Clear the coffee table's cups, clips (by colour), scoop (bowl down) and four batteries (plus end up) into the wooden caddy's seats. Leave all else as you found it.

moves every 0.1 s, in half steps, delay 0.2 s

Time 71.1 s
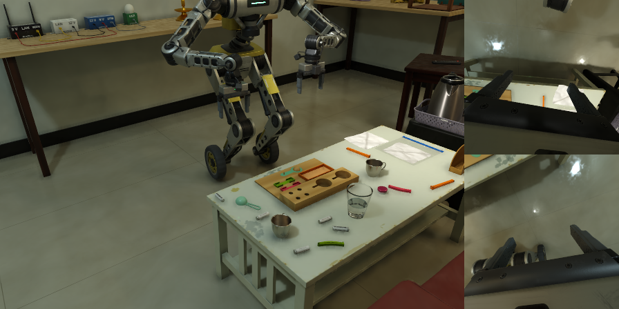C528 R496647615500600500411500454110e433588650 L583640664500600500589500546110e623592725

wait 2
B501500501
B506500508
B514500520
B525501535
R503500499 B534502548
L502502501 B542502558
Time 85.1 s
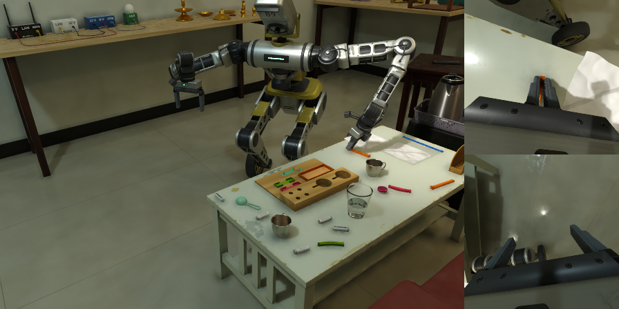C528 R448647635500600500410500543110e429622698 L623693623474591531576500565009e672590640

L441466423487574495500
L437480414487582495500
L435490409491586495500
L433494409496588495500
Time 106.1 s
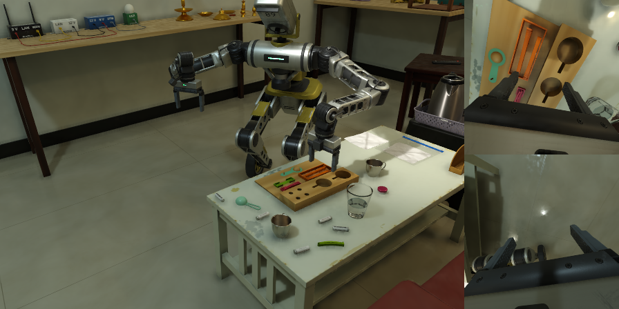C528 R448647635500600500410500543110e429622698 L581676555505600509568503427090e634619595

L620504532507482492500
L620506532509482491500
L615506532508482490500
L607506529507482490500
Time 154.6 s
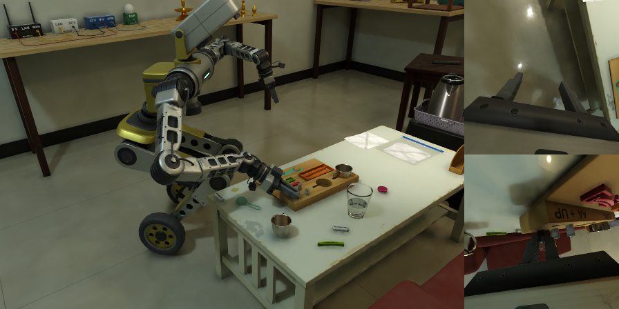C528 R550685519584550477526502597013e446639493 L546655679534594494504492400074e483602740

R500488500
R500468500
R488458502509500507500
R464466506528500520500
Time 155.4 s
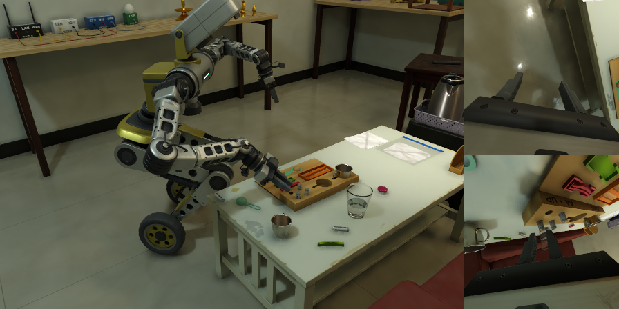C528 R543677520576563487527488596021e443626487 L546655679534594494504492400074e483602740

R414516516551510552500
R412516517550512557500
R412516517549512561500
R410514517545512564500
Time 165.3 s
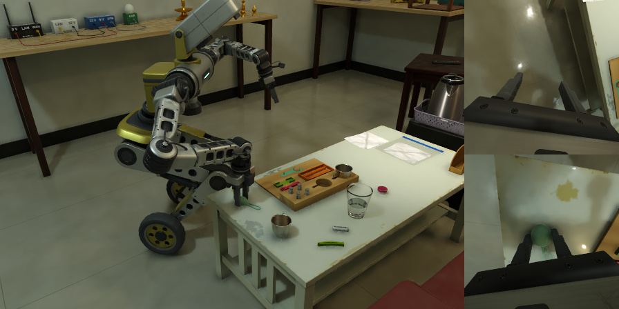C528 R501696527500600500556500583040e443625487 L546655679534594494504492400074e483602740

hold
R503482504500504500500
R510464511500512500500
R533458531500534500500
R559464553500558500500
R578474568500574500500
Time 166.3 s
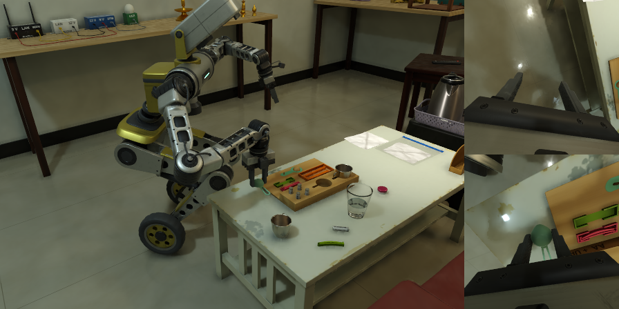C528 R519686543499600501594500535040e461641496 L546655679534594494504492400074e483602740

R588502579500588498500e596502565
R586504579500588500500e586506577
R586504579500586500500e577510589
R581508576500582498500
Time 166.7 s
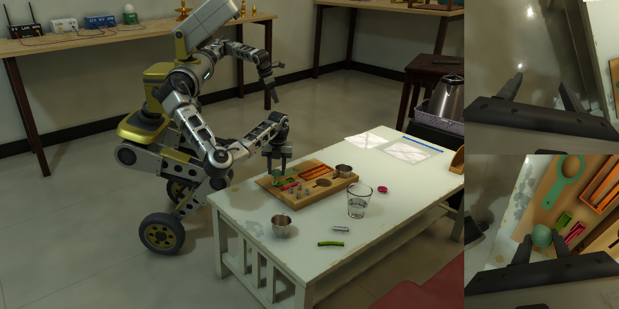C528 R538686560499600500596501472040e483645510 L546655679534594494504492400074e483602740

R577508570500576498500
R560506555500562498500
R540506536500542498500
R521504517502522498500
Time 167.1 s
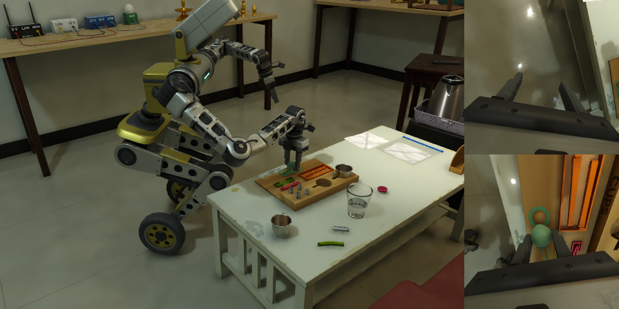C528 R553687574499600500570500428040e498646529 L546655679534594494504492400074e483602740

hold
hold
hold
hold
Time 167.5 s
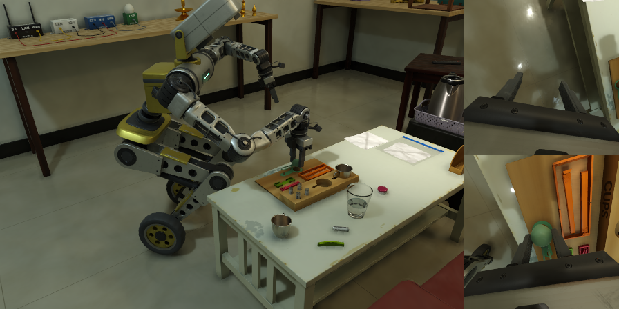C528 R558688579500600500554500416040e501646536 L546655679534594494504492400074e483602740

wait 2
R500510500
R502522498
R502528500
R500526500
R498516500
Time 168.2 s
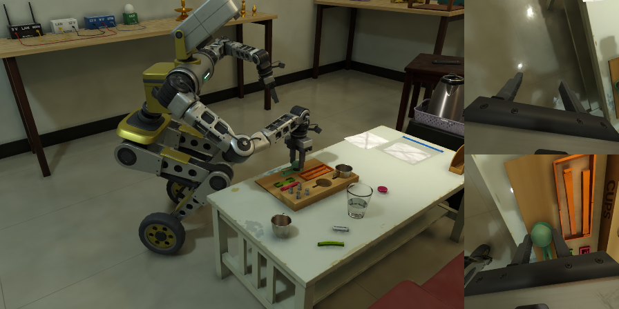C528 R558689579500600500554500416040e501647536 L546655679534594494504492400074e483602740

hold
R500500500
hold
R500500500498500500510
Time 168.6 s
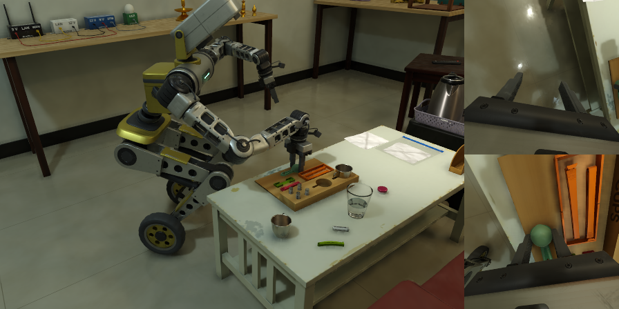C528 R558694579500600500554500416040e500648537 L546655679534594494504492400074e483602740

hold
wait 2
R500498500
R500482500
R501462496
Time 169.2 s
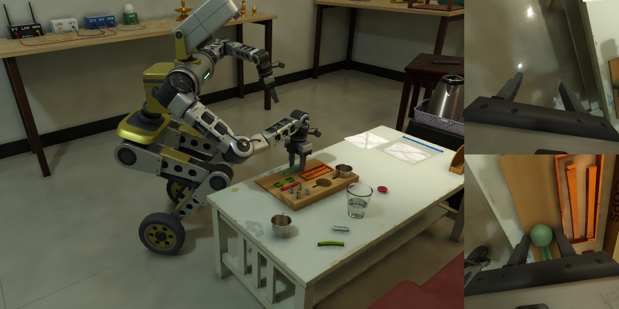C528 R558694579500600500554500416050e500648537 L546655679534594494504492400074e483602740

R503444479502502498500
R505438455501506496500
R509448421501512492500
R511466397500516490480
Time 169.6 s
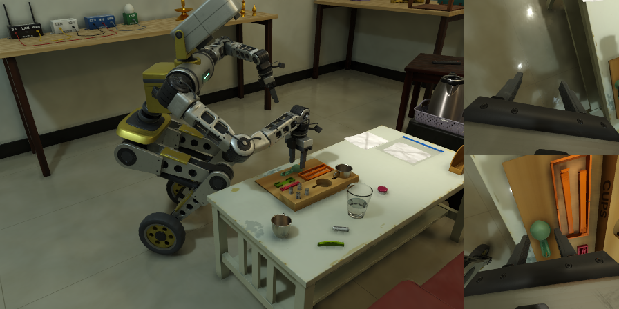C528 R558687577501600500554500416050e501646535 L546656679534594494504492400074e483602740

R511478383500518488500
R511484381502520488500
R511490381502520488500
R511494381502518486500
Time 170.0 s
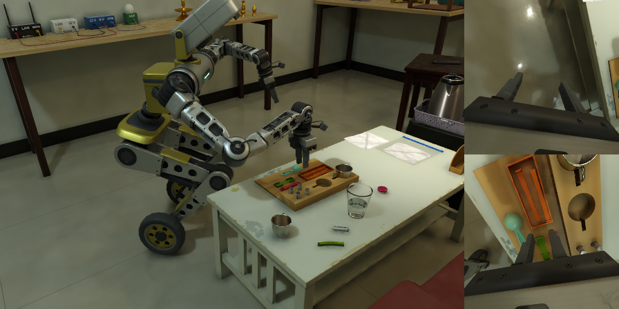C528 R560678557508600500545496411030e496643522 L546655679534594494504492400074e483602740

R511498381502518486500
R510500379502520488500
R512502378504520487500
R513504380504518487500
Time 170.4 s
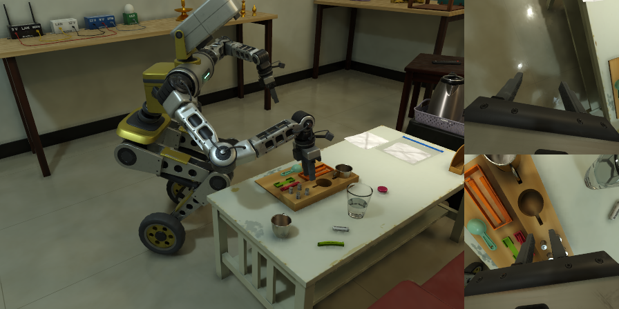C528 R563676532518598500531494405030e486641510 L546655679534594494504492400074e483602740

R511504381504518485500e470482468
R511508381504518485500
R510510379504518487500
R511516383506518487500
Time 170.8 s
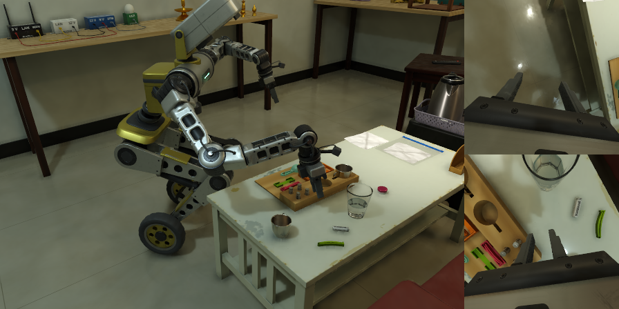C528 R565677506527596500517495402030e479638503 L546655679534594494504492400074e483602740

R512520387506518487500
R510526399504516487500
R508528428503510491500
R505528457501506496500
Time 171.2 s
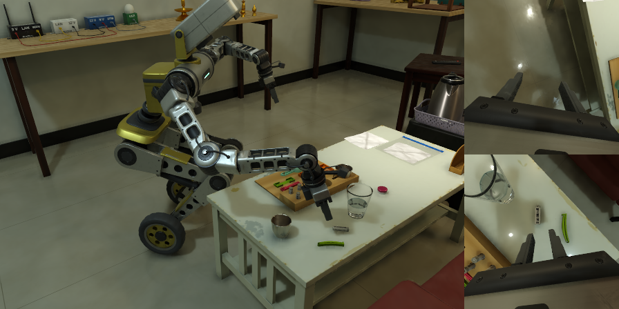C528 R567680481536593500503498400030e478635500 L546655679534594494504492400074e483602740

R505518481
R501506496500502498500
R502500502
hold
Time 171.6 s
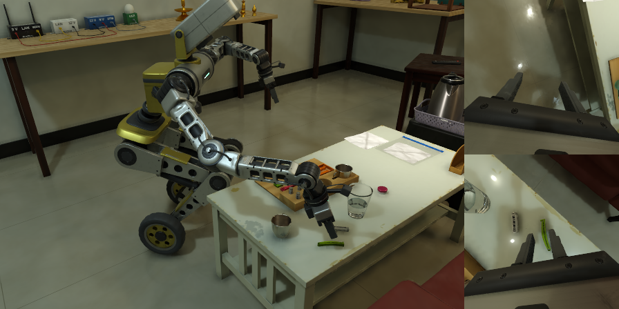C528 R568686469540592499498500400030e481634501 L546655679534594494504492400074e483602740

hold
hold
hold
R500516498
R501534496500502500500
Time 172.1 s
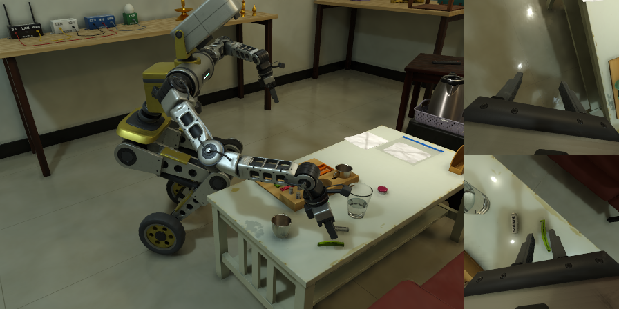C528 R568686470541591499497500400030e481635501 L546655679534594494504492400074e483602740

R500544498
R500540500
R500526500
hold
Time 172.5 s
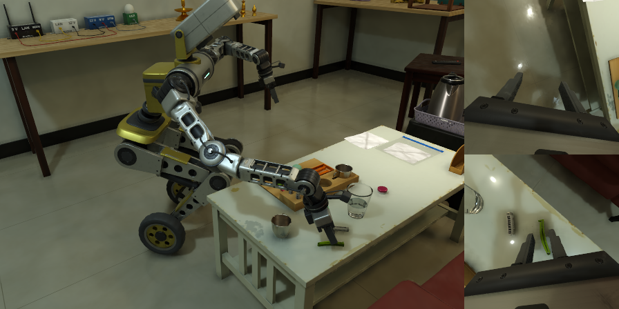C528 R568691469541591499497500400030e482636503 L546655679534594494504492400074e483602740

hold
R500498500500500500478
hold
hold
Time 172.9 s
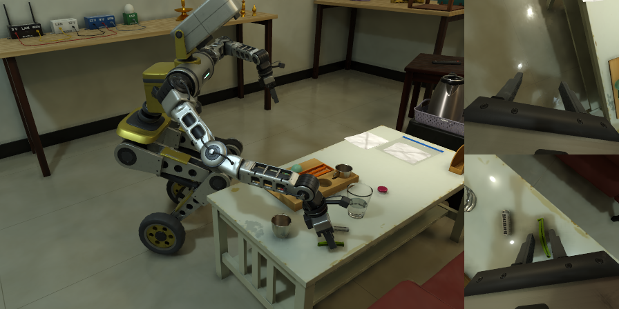C528 R568695469541591499497500400030e483637504 L546655679534594494504492400074e483602740

hold
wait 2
R498480502
R498460511500498500500
R488444540500492500500
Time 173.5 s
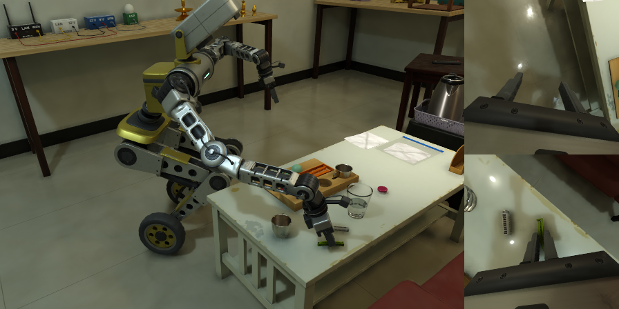C528 R568694469541591499497500400011e483637504 L546655679534594494504492400074e483602740

R480442574500484502500
R470450600500480502500
R468462613500478502500e452506482
R465472619501476504500e461504486
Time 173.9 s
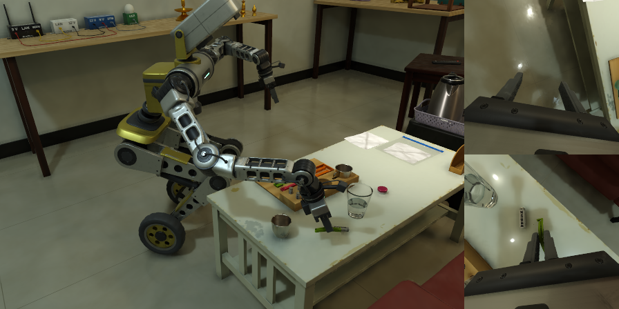C528 R566684477540591500502500400011e476637500 L546655679534594494504492400074e483602740

R465478621502474502500
R464486624502474502500
R464490624502474502500
R464498624502474502500
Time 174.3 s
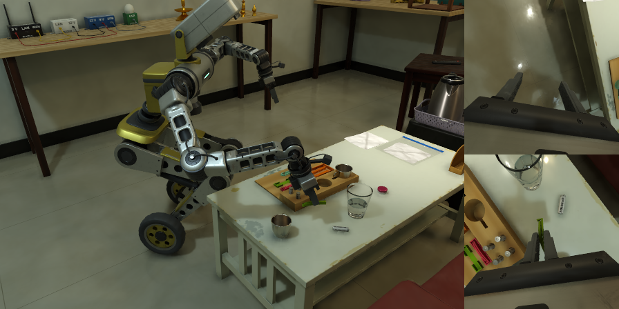C528 R559677502539592507519499402011e467639497 L546656679534594494504492400074e483602740

R466504623502474500500
R466510623502474500500
R465516619502476500500
R468530611502478498500
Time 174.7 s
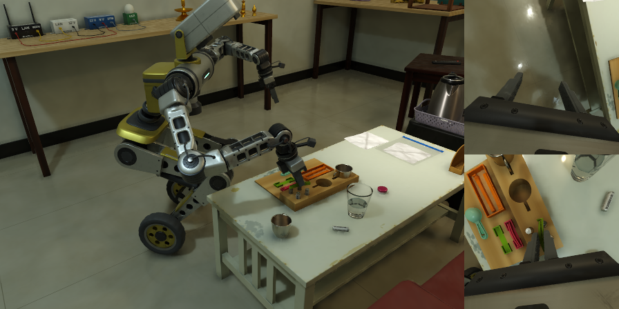C528 R552676527537592514537500407011e465642498 L546655679534594494504492400074e483602740

R472542598502480498500
R481548568502486500500
R489542534500492500500
R496526511
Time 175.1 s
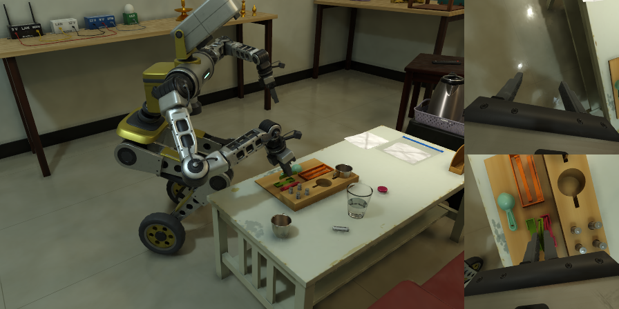C528 R545682551535591521551500414011e465649503 L546655679534594494504492400074e483602740

hold
R500502500
hold
R500500500
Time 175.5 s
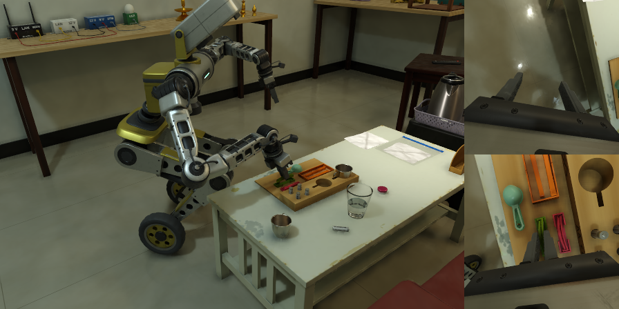C528 R543688555534591522554500416011e465651505 L546655679534594494504492400074e483602740

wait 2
R500508500
R500516500502498500500
R498522500
R500520500
R500512500
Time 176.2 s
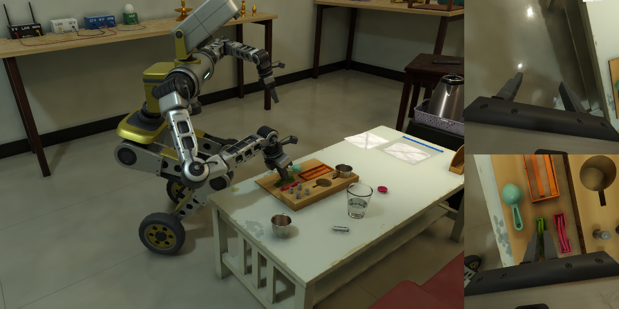C528 R543689555534591523555500416011e464652505 L546655679534594494504492400074e483602740

R500504500
hold
hold
R500500500500500500507
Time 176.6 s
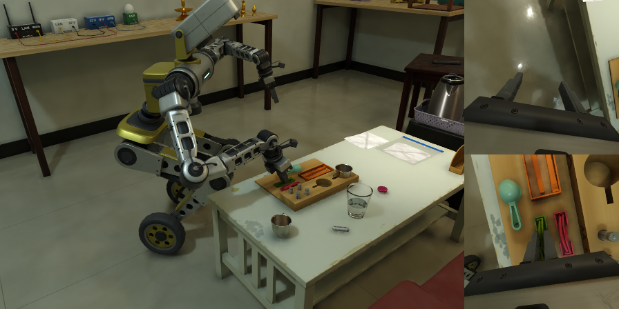C528 R543692555534591523555501416011e463652506 L546655679534594494504492400074e483602740

hold
hold
hold
R500488500
R500470500
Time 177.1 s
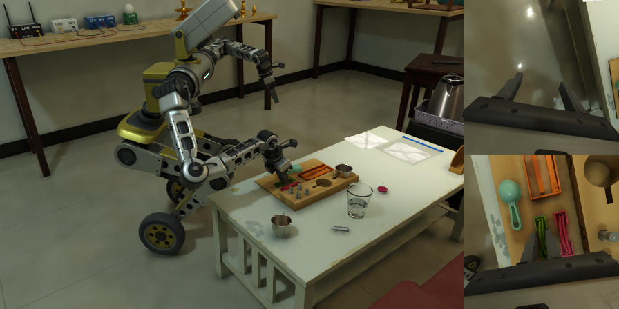C528 R543692555534591523555501416018e463652506 L546655679534594494504492400074e483602740

R497448482503512504500
R493430457506532513500
R490430427512554522540
R486446403515574528540
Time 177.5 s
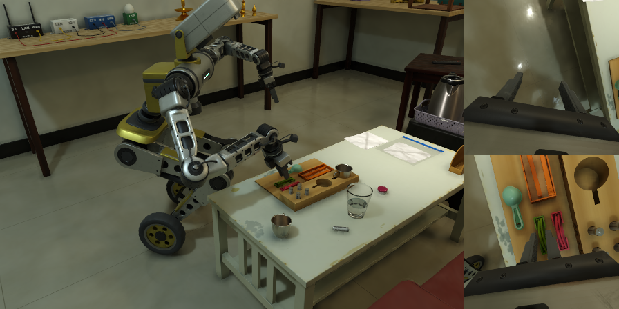C528 R543684553533592522550503413018e464650505 L546655679534594494504492400074e483602740

R481466388513584532540
R481480384511588533540
R481488384511592531540
R479496384507592527540
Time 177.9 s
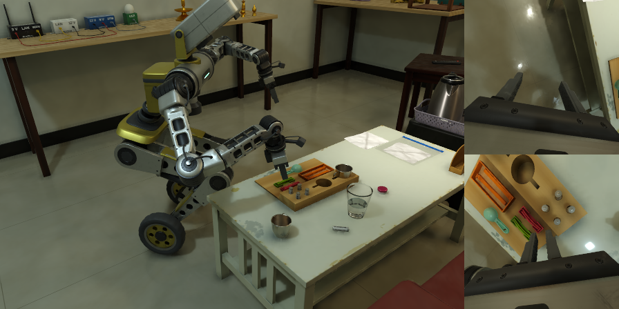C528 R540674532524596516496517402018e463644499 L546655679534594494504492400074e483602740

R481500384504592526534
R481506384502592524500
R481510384498592523500e500480488
R481514388495590521500e504472485
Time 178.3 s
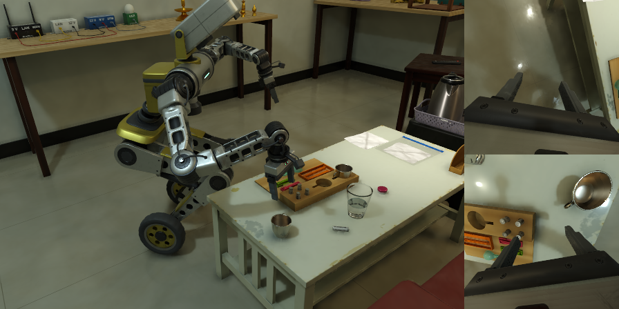C528 R535673507512599509432515428090e460640496 L546655679534594494504492400074e483602740

R484516405494576515500e504478489
R489520431493556509500e503490495
R493518461495532507500
hold
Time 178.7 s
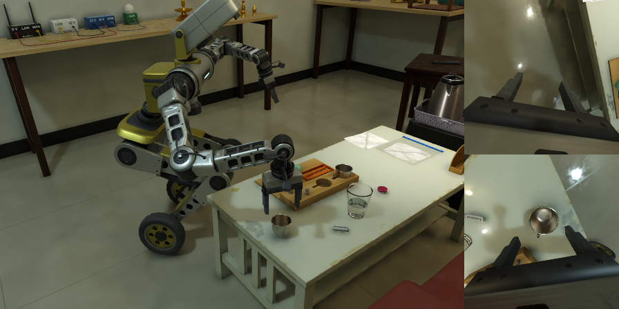C528 R532676485502600502402502480090e460636493 L546655679534594494504492400074e483602740

R500502498498502500500
hold
hold
hold
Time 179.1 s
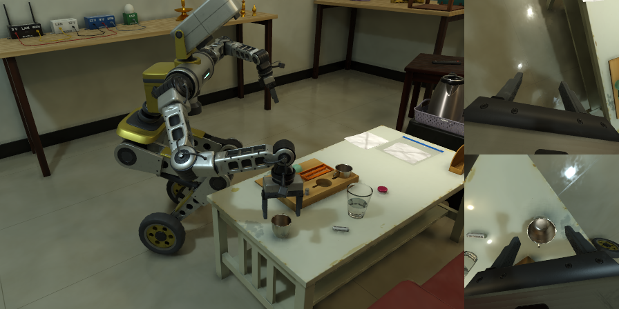C528 R531678482500600500401500489090e461636493 L546655679534594494504492400074e483602740

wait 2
R500518500
R500538500
R500548502
R500542500500502500500
